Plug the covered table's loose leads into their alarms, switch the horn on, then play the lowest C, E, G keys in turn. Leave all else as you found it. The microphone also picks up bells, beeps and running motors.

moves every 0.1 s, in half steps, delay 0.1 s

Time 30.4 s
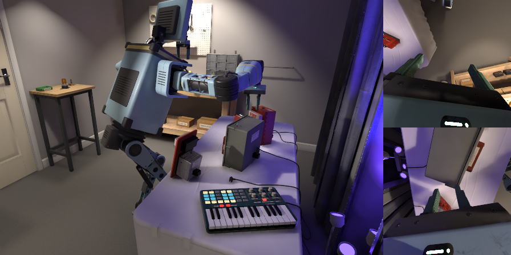C521 R576581523499599486401501513037e529542472 L485528679500600499441501581110e424509711

B444471458
B448473460
B456477466
B463481471
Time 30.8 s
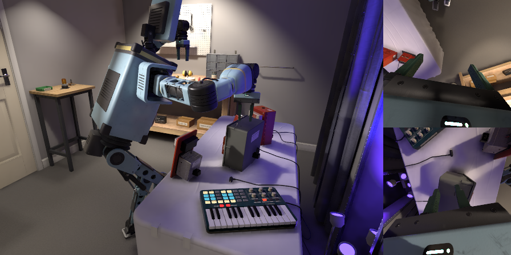C521 R558581487498599486403501524037e504542438 L485527651500600500450501587110e428509688

B472485478
B483490486
B493496495
hold
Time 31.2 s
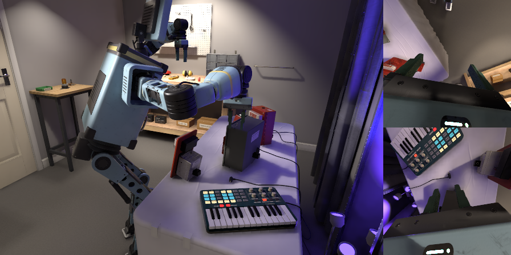C521 R547581468497599486404501529037e493542425 L483527636501600500455501589110e428509679

hold
hold
hold
hold
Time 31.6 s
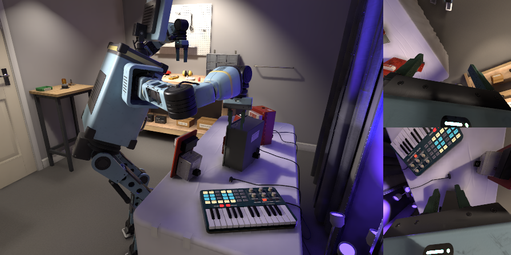C521 R548581470497599486404501529037e494542426 L484528638500600499455501589110e428509679

hold
hold
hold
hold
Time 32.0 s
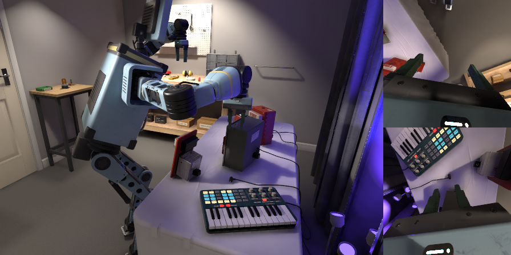C521 R548581470497599486404501529037e494542426 L484528637500600499455501589110e428509679

R501544498
R499588497
R498608495
R500606496501500498500
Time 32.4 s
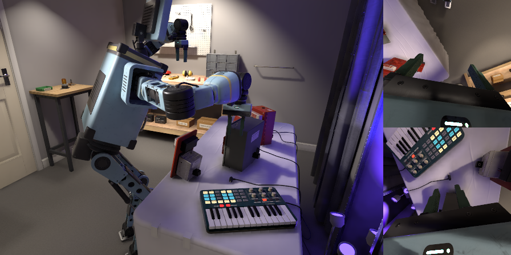C521 R548597469497599486404501529037e492542425 L484528637500600499455501589110e428509679

R500604496
R499604497501502498500
R499604502
R500600504
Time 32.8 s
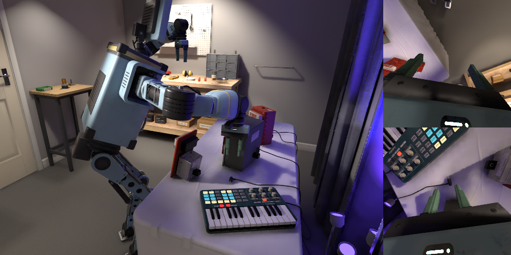C521 R547617468497599486405502530037e494544426 L484528637500600499455501589110e428509679

R500586504
R500564504
R501534503500500500500
hold
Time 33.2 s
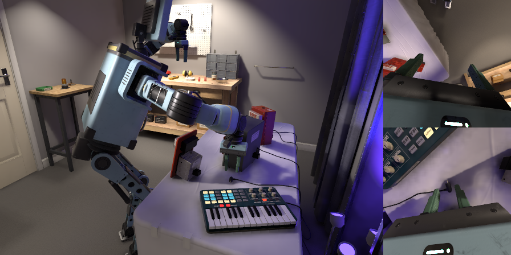C521 R547633469497599486405501530037e498548428 L484528637500600499455501589110e428509679

hold
hold
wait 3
R502498501
hold
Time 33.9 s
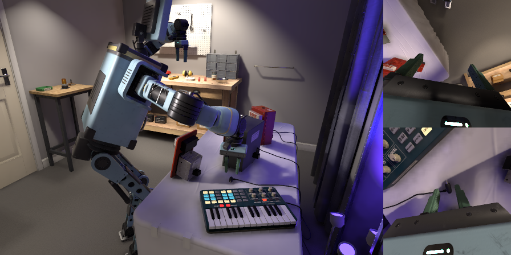C521 R548633469497599486405501530037e498548428 L484528637500600499455501589110e428509679

R500500500
hold
R498504499500498500497
R498526499500496500500
R496550498499494502497
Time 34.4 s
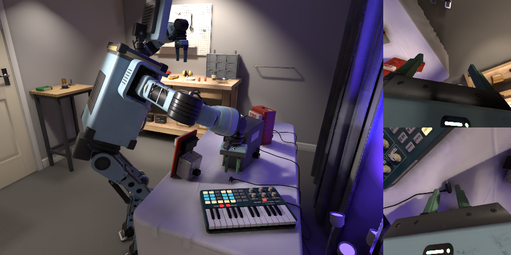C521 R547635469498599486404502528034e498548429 L484527637500600499455501589110e428509679

R497552496499496502497
R498538499500498500500
R500520500500498500497
hold
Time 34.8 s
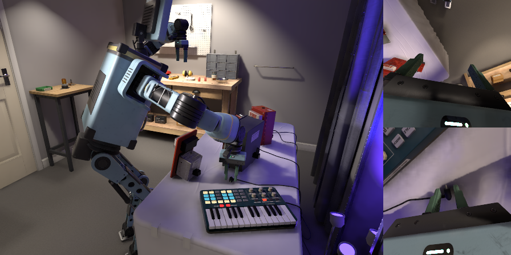C521 R547644469497599486404501526028e500551430 L484528637500600499455501589110e428509679

R500500500500500500497
hold
R500500500500500500497
hold
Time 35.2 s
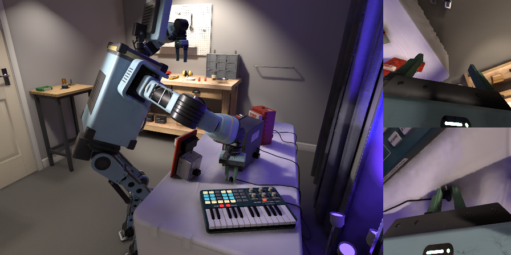C521 R547644469497599486403501526022e500551430 L484528637500600499455501589110e428509679

R500500500500500500497
hold
R500500500500500500497
hold
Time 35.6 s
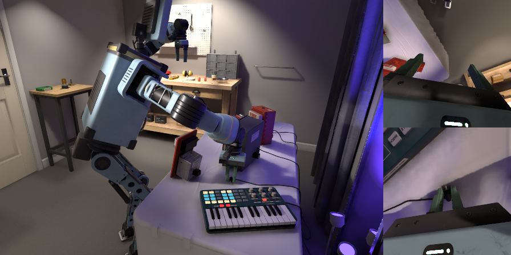C521 R547644469497599486403501526016e500551430 L484528637500600499455501589110e428509679

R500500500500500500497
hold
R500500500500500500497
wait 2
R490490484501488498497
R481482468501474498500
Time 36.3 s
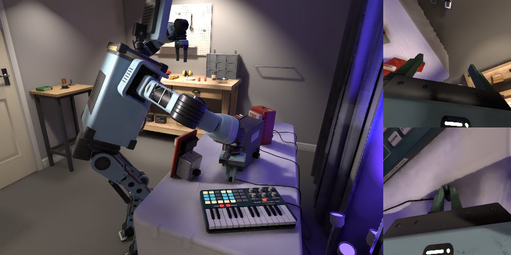C521 R547643468498599486403501523015e499550429 L484528637500600499455501589110e428509679

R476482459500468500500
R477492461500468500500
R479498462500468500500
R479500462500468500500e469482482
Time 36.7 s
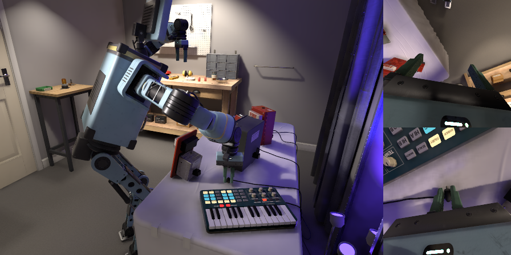C521 R542641460501599486400502502018e492544425 L484528637500600499455501589110e428509679

R477504461500468500500e466486483
R478508464500468500500
R481512468499474502500
R485514477499482502509
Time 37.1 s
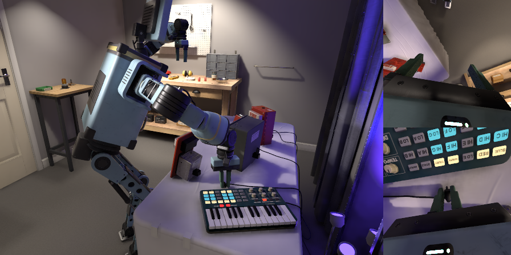C521 R538642452505599487402502478016e485541422 L484527637500600499455501589110e428509679

R493510487500490500500
hold
hold
R500498500498500499500
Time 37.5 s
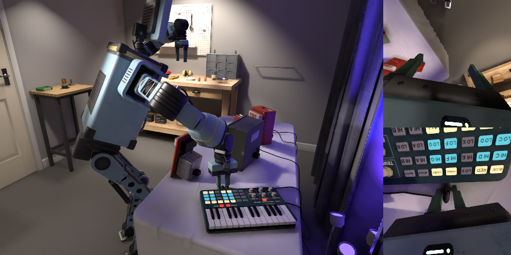C521 R536644450505599487404502472025e485541422 L484528637500600499455501589110e428509679

R500484500490502497500
R500470500479504496503
R501474503471506494500
R503488504470506493500
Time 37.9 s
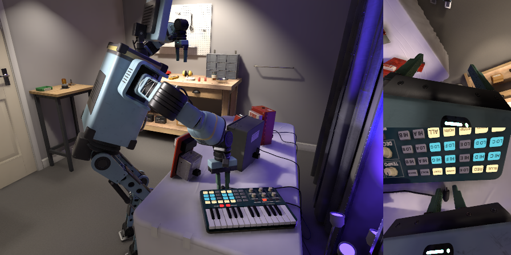C521 R536639450508596474403501474028e486541422 L484527637500600499455501589110e428509679

R501496503468506493500
R501494503468506493504
R501494503468506493500
R499494502470506493500
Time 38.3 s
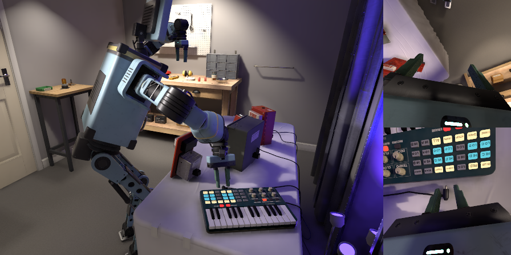C521 R537638450511587452402501478032e493546425 L484528637500600499455501589110e428509679

R498494504469506495500
R500492504469506495500
R501494503473506495500
R499496502479504496500
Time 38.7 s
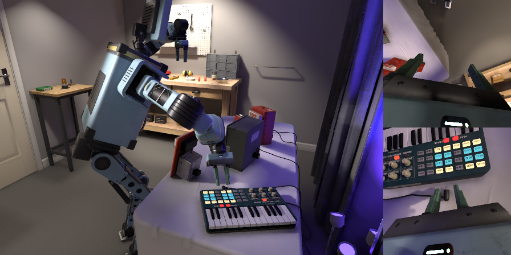C521 R536637451512575435402500482032e500553431 L484528637500600499455501589110e428509679

hold
hold
hold
hold
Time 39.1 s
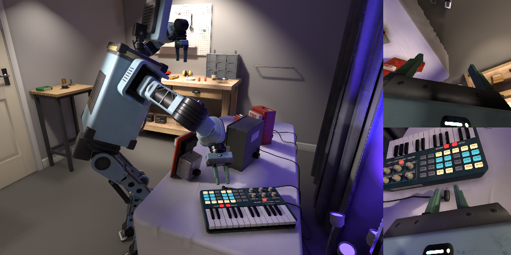C521 R536637451512571430401500483032e502554432 L484527637500600499455501589110e428509679

hold
hold
hold
R503512504498504499493
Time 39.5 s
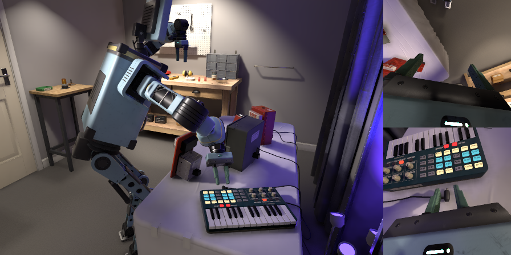C521 R536637451512571430401500483032e502554432 L484528637500600499455501589110e428509679

R506524505498506499500
R506528505
R504524502500502500500
R500518500
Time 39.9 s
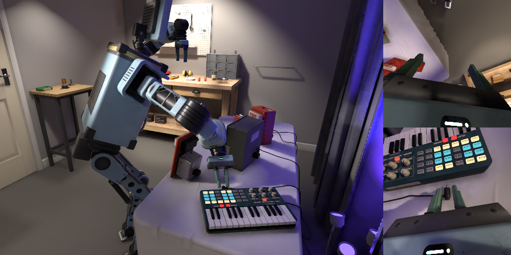C521 R537642452510570429401500486025e504558434 L484528637500600499455501589110e428509679

R498514499
hold
hold
hold
R500494500
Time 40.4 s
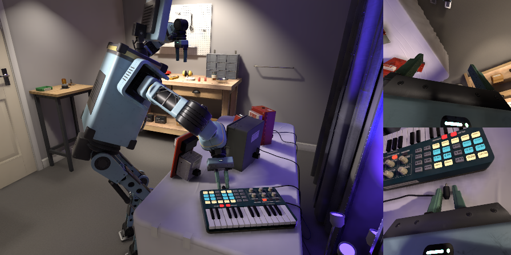C521 R537643452510570429401501486025e505558435 L484528637500600499455501589110e428509679

R500484500500500500500
hold
R500496500501500503500
R500508500
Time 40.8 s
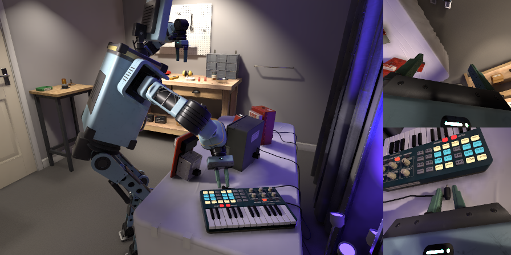C521 R537641452510570429401501486025e504557434 L484528637500600499455501589110e428509679

R503514499
R500516500
R500512500
R500510500
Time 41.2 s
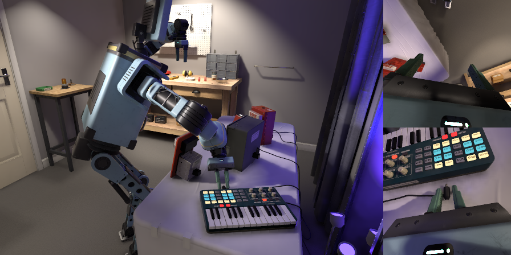C521 R537643452510570429401500486025e505558435 L484527637500600499455501589110e428509679

hold
hold
R500506500
R500504500502500501475
R500504500
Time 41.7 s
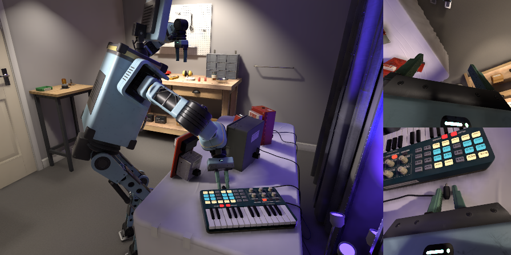C521 R537643452510570429401501487025e505559435 L484528637500600499455501589110e428509679

hold
hold
R496500500
R496480500
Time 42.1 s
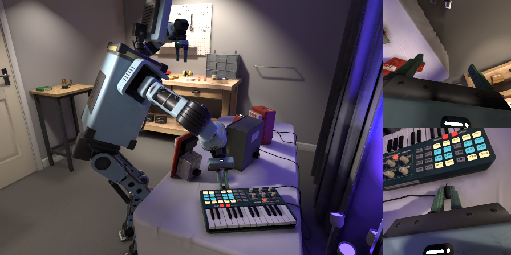C521 R538643452510570429401501487015e505558435 L484528637500600499455501589110e428509679

R498458499
R500456500511494501500
R500470500523484503500
R497478501530480507500
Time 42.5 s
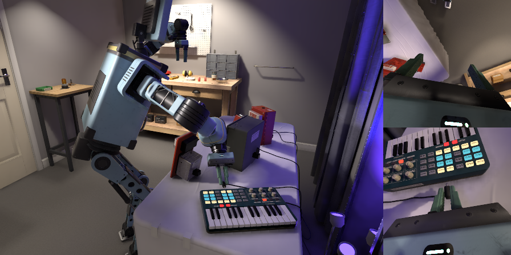C521 R537635452513576436402501481015e499552430 L484528637500600499455501589110e428509679

R496478503532480507500
R494478508531480509500
R490480511530480511500
R486480513530480511500e448470478
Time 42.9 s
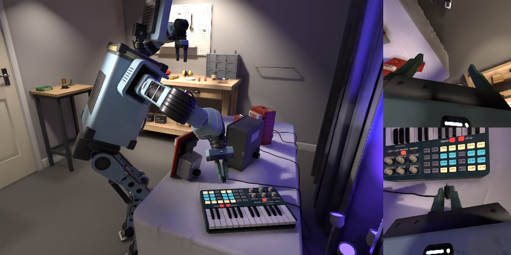C521 R536631453515588455405500468015e488542423 L484528637500600499455501589110e428509679

R484480514530480511500
R482480518529480513500
R479480519528480515500
R478480520528480516500
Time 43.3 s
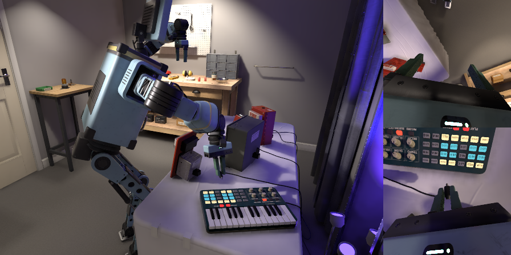C521 R533626456512597477411500455015e478536419 L484527637500600499455501589110e428509679

R478480520528480516500
R476480521527480518500
R475480523527480518500
R475480523526478520500
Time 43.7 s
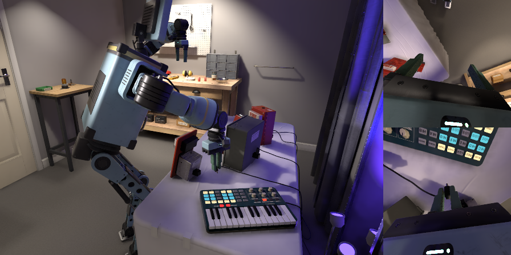C521 R528622461501600498418500442015e472533418 L484528637500600499455501589110e428509679

R475480523525478522500
R473480522524478523500
R473480522522478523500e501512498
R474480520522478523500
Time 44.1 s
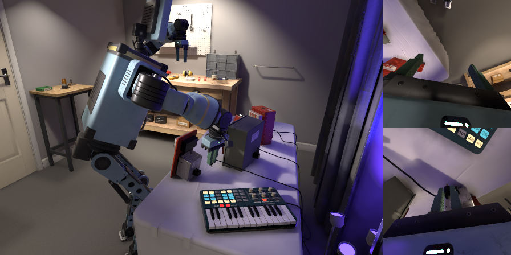C521 R523618466485598515429500430015e472534418 L484528637500600499455501589110e428509679

R477478518519480523500
R481482515516482522500
R486486511512486515500
R493492505507492508500
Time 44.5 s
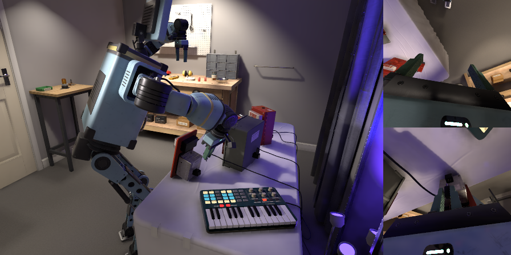C521 R518614469467591525439500421015e475535418 L484528637500600499455501589110e428509679

hold
hold
hold
hold
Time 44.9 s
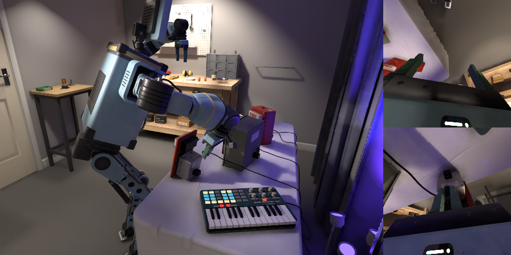C521 R518613470464590526441500419015e475536419 L484528637500600499455501589110e428509679

hold
hold
hold
hold
